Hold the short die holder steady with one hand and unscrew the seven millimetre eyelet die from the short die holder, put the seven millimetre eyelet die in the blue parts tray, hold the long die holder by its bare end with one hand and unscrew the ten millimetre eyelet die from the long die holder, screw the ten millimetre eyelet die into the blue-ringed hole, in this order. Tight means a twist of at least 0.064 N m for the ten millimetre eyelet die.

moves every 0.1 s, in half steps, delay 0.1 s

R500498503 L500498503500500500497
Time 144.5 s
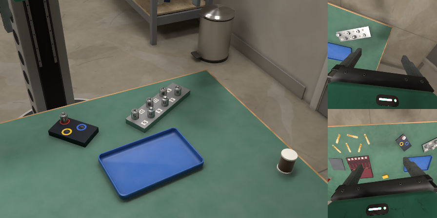C539 R421579394500600500582500557110e332536422 L535586463500600500583500556110e549544556

R504508505504506499500 L490502497500502500500
R512522506512512496500 L477510490500506500492
R523546507524524492500 L456522479500512500500
R536572510540538489500 L433534466500520500492
R543588512548546490500 L417540455500524500500
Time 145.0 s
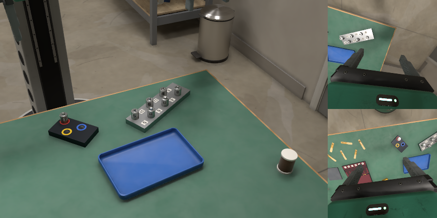C539 R425586395504599512589490545110e333539421 L529589460500600500586500551091e548545553

R548592513552548492500e538562481 L412544452500524500492
R548590513556548497500e545564483 L410544453500526500500
R547588514557546501500 L413544456500526500492
R548588516558544506500 L413542456498524501500
R549588515560540509500 L412544455498524501491e460516432
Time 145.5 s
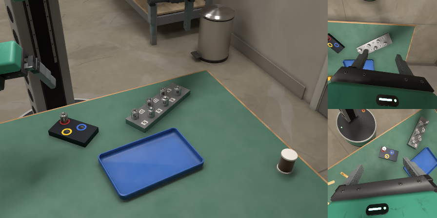C539 R437611398522581554597478494110e343556416 L505601448500600500595500530075e541549536

R547586512560536512500 L413544454500526500500
R544588514557530514500 L413544454500526500492
R534574514541522511500 L412544455498526501500
R519554515522512506500 L413542456497524500492
R507528512507504502500 L411542458499524498500
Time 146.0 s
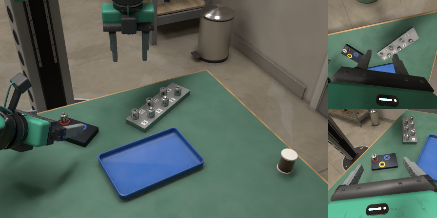C539 R448633401533552579592499462110e359578416 L482614435500600500600500507050e529555519

L413542456500526500492
L413544454498526501500
L414544455498526501492
R501498504 L416544457498524501500
L417544455497524500500
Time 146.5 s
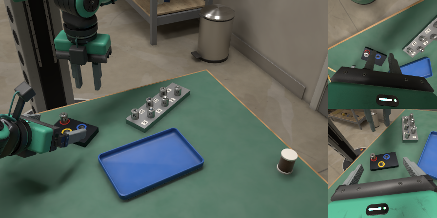C539 R449636402533551579592500461110e361581416 L458626423500600501599500483034e511562502

L433538466497520500500
L457530480500512500500
L483518491
L496506498498502501497
L501498502497500500497
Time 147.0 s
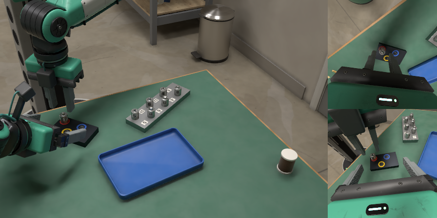C539 R449636402533551579592500461110e361581416 L445635416500600501596500471031e496569494

L501498504
hold
hold
hold
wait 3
R502496506 L502496506
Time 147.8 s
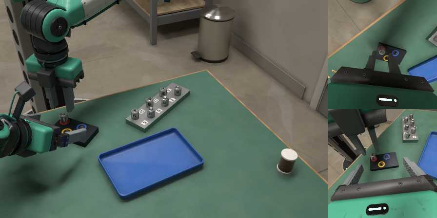C539 R449636402533551579592500461110e361581416 L445635416500600500596500471031e496569494

R501494507
L501496504
hold
hold
R502508506e514502502 L498510501500504500500
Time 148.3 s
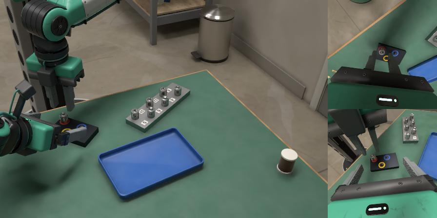C539 R449635402533551579592500461110e360581416 L445634416500600500596500471031e496568494

R505516509 L497522500500506500500
R506524511 L498528501
R504528512 L500528503500502500500
R504530515 L500526503
R505526514 L500520503
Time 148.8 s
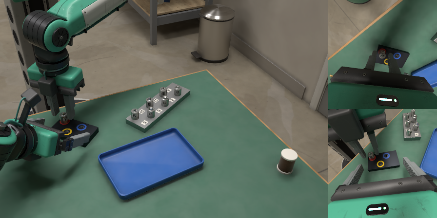C539 R450642404533551579592500461110e362584417 L445641416500600500595500468031e495573494

R504524512 L500510503
R503520510
R502512509
hold
hold
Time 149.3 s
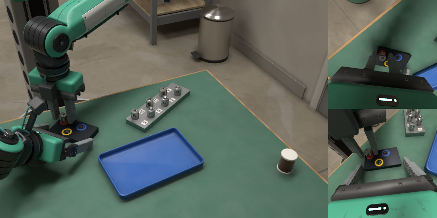C539 R451647406533551579592500461110e363586417 L445643415500600500595500468031e495573494

R500498503500500500460
R500498503500500500460
R500498503500500500460
R501498504500500500490
R501498504500500500490
R501498504500500500490
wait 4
L500498503500500500497
L502498503500500500497
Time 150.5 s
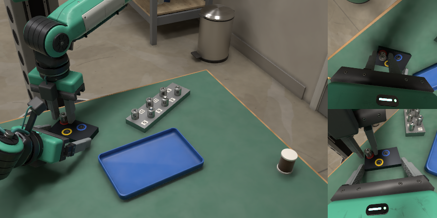C539 R451647406533551579592500461100e363586417 L445643416500600500595500468031e495573494

L502500503498500501472
hold
L501498504500500500500
hold
L500498503500476500500
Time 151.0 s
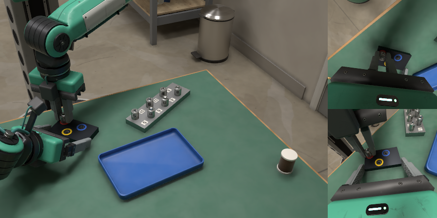C539 R451647406533551579592500461100e363586417 L445643416500600500595500468018e495573494

L500498503500430500500
L500498503500398500500
L501498504500388500500
L501498504500386500500
L501498504500386500500
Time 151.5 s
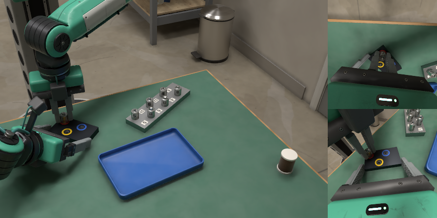C539 R451647406533551579592500462100e363586417 L445643416500600500586500550018e495573494

L500498503500386500500e491492495
L500498503500386500500
L500498503499386498500
L501498504499388498500
L501498504500386500500
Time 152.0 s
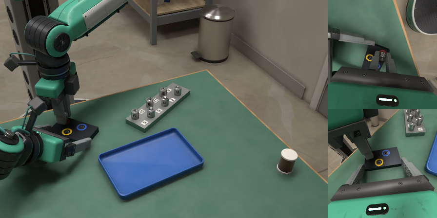C539 R451647406533551579592500462100e363586417 L445643416500600500500500600018e495571494

L501498504500386500500
L501498504502386499500
L501498504502386499500
L500498503500412500500
L500498503500456500500
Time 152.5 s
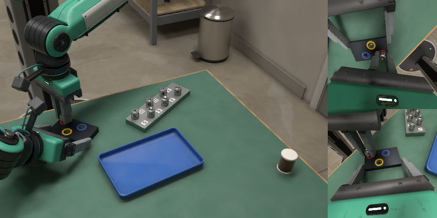C539 R451647406533551579592500461100e363586417 L445643416500600500417500556018e495571494

hold
hold
L501498504500500500510
L501498504500500500509
hold
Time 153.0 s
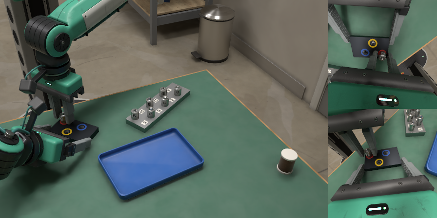C539 R451647406533551579592500461100e363586417 L445643416500600500414500551028e495571494

L501498502
L501498502500508500500
L500498503500546500500
L500498503500588500500
L500498503500610500500
L501498502500614500500
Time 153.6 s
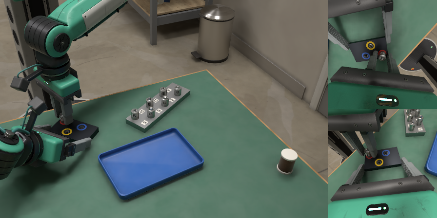C539 R451647406533551579592500461100e363586417 L445643416500600500435500576027e494571494

L502498503498614501500
L501498504498614501500
L501498504500614500500
L500498503500614500500
L500498503501614502500
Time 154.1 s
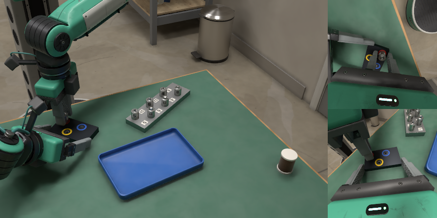C539 R451647406533551579592500461100e363586417 L445643416500600500533500594027e495572494

L500498503501614502500
L500498503500614500500
L500498503500614500500
L500498503500614500500
L501498502500606500500
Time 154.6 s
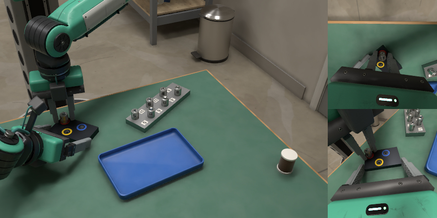C539 R451647406533551579592500461100e363586417 L445643416500600500598500518027e495573494

L502498503500566500500
L501498504500524500500
hold
L500498503500500500473
hold
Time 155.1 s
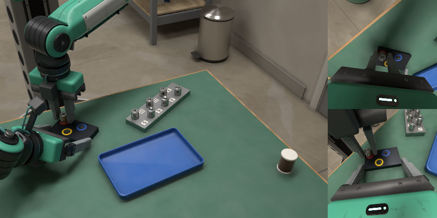C539 R451647406533551579592500461100e363586417 L445643416500600500595500468027e495573494

hold
hold
L500498503500492500500
L500498503499454498500
L500498503499412498500
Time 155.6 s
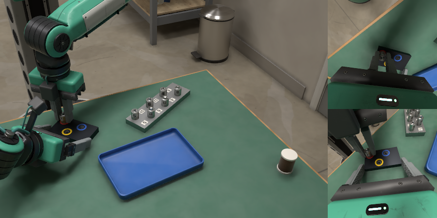C539 R451647406533551579592500461100e363586417 L445643416500600500596500474018e495573494

L501498502500390500500
L501498502500386500500
L501498502499386498500
L501498502499386498500
L501498502499386498500
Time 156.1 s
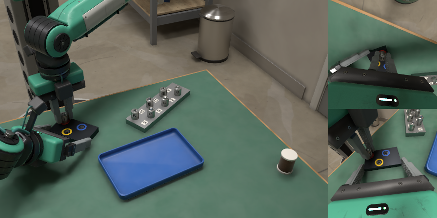C539 R451647406533551579592500462100e363586417 L445643416500600500567500575018e495573494

L501498502499386498500
L502498503499386498500
L502498503499386498500
L502498503499386498500
R500498503 L500498503502386499500
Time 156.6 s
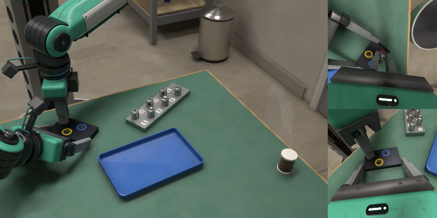C539 R451647406533551579592500461100e363586417 L445643416500600500469500595018e495572494

L500498503502386499500
L501498504499394498500
L501498504500434500500
L501498504502476499500
hold
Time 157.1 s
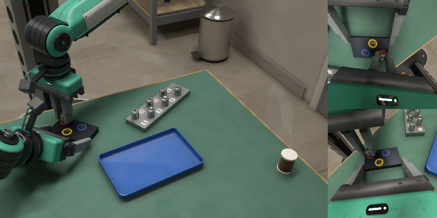C539 R451647406533551579592500461100e363586417 L445643415500600500414500551018e495572494

hold
L501498504500500500510
hold
hold
hold
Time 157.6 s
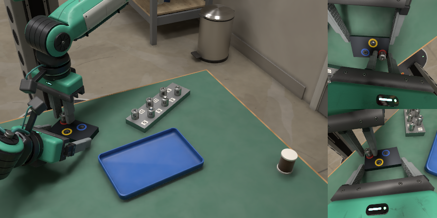C539 R451647406533551579592500461100e363586417 L445643416500600500414500551028e495572494

L498498501500508500500
L501498502500546500500
L500498503500588500500
L500496503500610500500
L500496503500614500500
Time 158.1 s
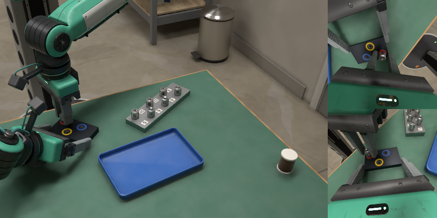C539 R451647406533551579592500461100e363586417 L445643416500600500452500588028e495572494

L501498502500614500500
L502500503500612500500
L500498503501614502500
L500498503501614502500
L500498503500614500500
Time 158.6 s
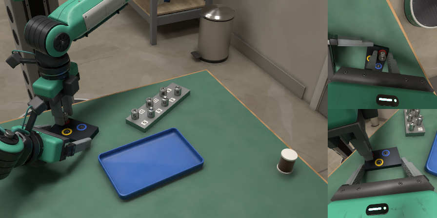C539 R451647406533551579592500461100e363586417 L445643415500600500543500590028e495573494

L501498504500614500500
L502498503500614500500
L501498502500612500500
L500498503500612500500
L500498503500606500500
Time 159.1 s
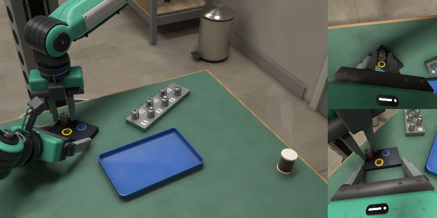C539 R451647406533551579592500461100e363586417 L445643416500600500600500498028e495573494

L500498503500568500500
hold
L500498503500504500500
L502498503500500500472
hold
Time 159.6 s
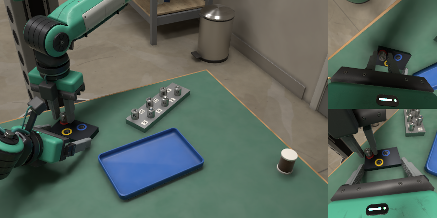C539 R451647406533551579592500461100e363586417 L445643416500600500595500468021e495573494

hold
L500498503
L500498503500492500500
L500498503500454500500
L500498503500412500500
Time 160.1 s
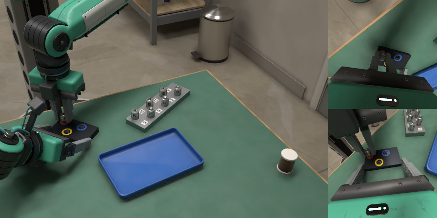C539 R451647406533551579592500461100e363586417 L445643416500600500598500481018e495573494

L500498503500390500500
L500498503500386500500
L500498503500386500500
L500498503499388498500
L500498503499386498500
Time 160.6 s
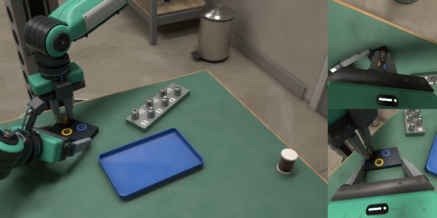C539 R451647406533551579592500461100e363586417 L445643416500600500567500575018e495573494

L500498503500386500500e497496500
L501498504500386500500
L501498504499386498500
L500498503499386498500
L500498503500388500500
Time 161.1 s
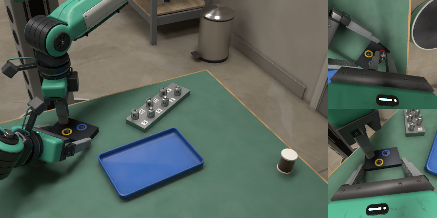C539 R451647406533551579592500461100e363587417 L445643416500600500479500598018e495572494

L500498503500386500500
L501498504500394500500
L501498504500434500500
L501498504502474499500
hold
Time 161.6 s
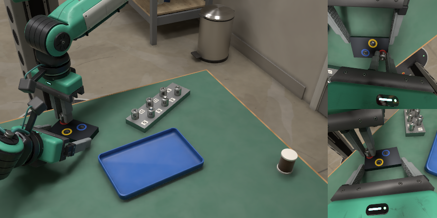C539 R451647406533551579592500461100e363587417 L445643416500600500414500551018e495571494

hold
L500498503500502500510
L500498503500502500509
hold
hold
